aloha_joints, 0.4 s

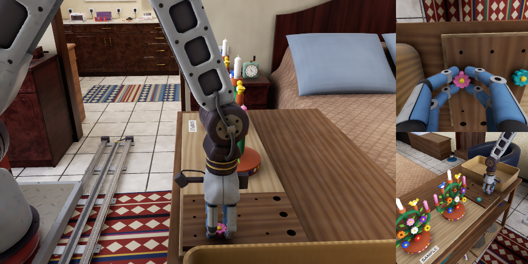R joints -11 31 127 1 22 -80, 711 81 45, -1 0 -100, 0 100 0, 9, tips 19 -13 145, 18 13 146, -18 12 146, -18 -13 146. Torso joints 386. Base. Camera 652 -433 512, 3 90 -42, 100 -4 -1
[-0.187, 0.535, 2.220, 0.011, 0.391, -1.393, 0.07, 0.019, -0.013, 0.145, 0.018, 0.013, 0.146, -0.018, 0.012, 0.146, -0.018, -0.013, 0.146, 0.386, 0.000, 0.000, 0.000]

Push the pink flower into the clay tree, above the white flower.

[-0.187, 0.482, 2.216, 0.010, 0.448, -1.392, 0.00, 0.019, -0.002, 0.141, 0.018, -0.004, 0.138, -0.018, -0.005, 0.138, -0.018, 0.006, 0.137, 0.386, 0.000, 0.000, 0.000]
